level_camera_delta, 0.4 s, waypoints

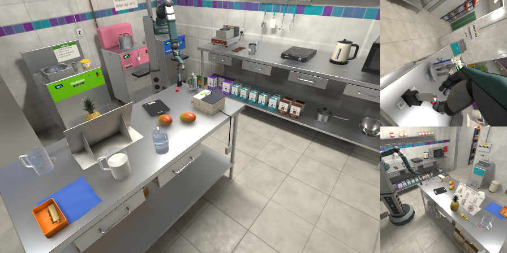R -142 782 1960, -29 90 -32, 74 0 -67, 27, tips 15 25 125, 21 68 125, 4 68 125. Base. Camera 1823, -3 59 81, 100 5 0

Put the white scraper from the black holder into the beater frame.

R498540497499500500501t500500500i500500500m501500500 B500500500
